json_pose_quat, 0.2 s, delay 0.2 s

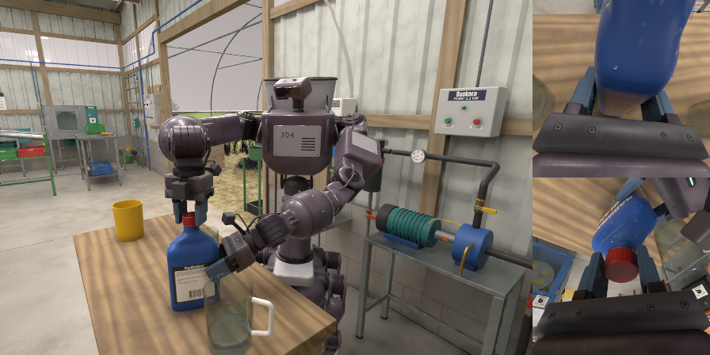R 783 -218 227, 0 -2 -100, 11 99 -1, 39. L 767 -183 94, 40 -82 -42, -90 -44 0, 55. Camera 1373 39 473, -96 -13 -24, -14 99 0
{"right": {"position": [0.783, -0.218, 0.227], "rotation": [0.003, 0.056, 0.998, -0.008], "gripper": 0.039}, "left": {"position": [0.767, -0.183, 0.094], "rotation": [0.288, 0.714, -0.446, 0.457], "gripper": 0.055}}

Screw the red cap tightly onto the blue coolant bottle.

{"right": {"position": [0.784, -0.218, 0.219], "rotation": [0.002, 0.056, 0.998, -0.007], "gripper": 0.032}, "left": {"rotation": [0.289, 0.714, -0.445, 0.457], "gripper": 0.052}}
